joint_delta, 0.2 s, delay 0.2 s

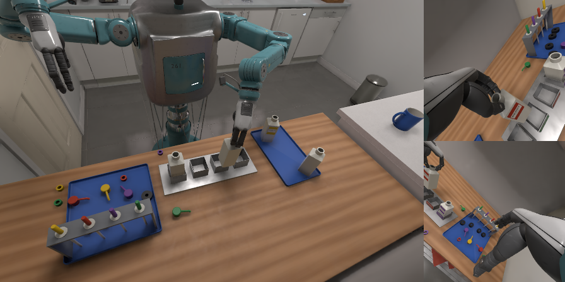R joints 31 97 19 116 99 -92 28, 373 -416 395, 0 0 -100, 100 0 0, 96, tips 15 -12 123, 21 106 124, 4 106 125. L joints 102 16 -88 76 75 -63 38, 602 6 220, -4 -3 -100, -89 45 2, 21, tips 15 -29 124, 23 -64 125, 6 -65 126. Torso joints 310. Base. Camera 959 -300 710, -57 35 -75, 42 90 10

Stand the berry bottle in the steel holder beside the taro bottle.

R499502501501502502501500 L479399525439511486555486t501489497i499504499m500507498 B500500500
